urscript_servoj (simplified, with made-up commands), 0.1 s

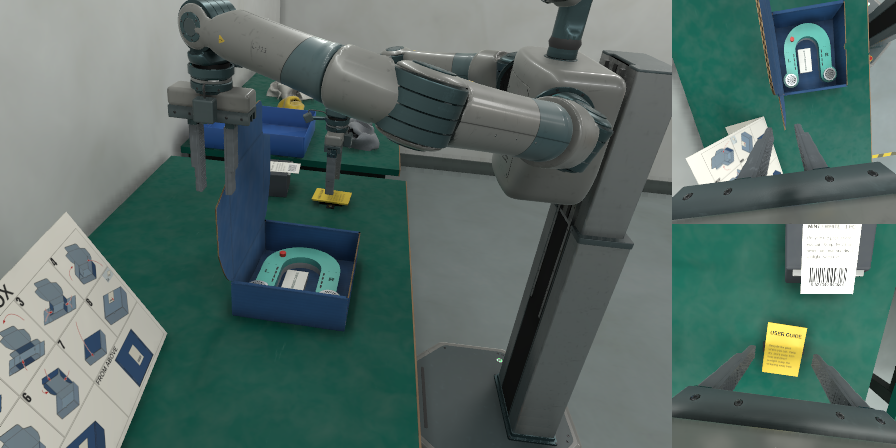R joints 80 47 -92 115 -101 84 -108, 539 -229 65, 0 0 -100, -6 -100 0, 104. L joints 111 46 -100 72 102 -98 -65, 692 405 326, 0 0 -100, -100 3 0, 40. Torso joints 689. Base. Camera 435 1194 715, 5 -87 -48, -99 -10 8
right: servoj([1.3904, 0.8134, -1.6104, 1.9992, -1.7606, 1.4676, -1.8839])
right: rq_move(47)
left: servoj([1.9294, 0.7971, -1.7539, 1.2620, 1.7859, -1.7121, -1.1396])
left: rq_move(176)
set_torso([0.689])
set_base([0.000, 0.000, 0.0000])

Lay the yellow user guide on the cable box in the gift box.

right: servoj([1.3485, 0.8060, -1.6270, 1.9828, -1.8050, 1.4358, -1.8761])
set_base([0.000, 0.000, -0.0003])
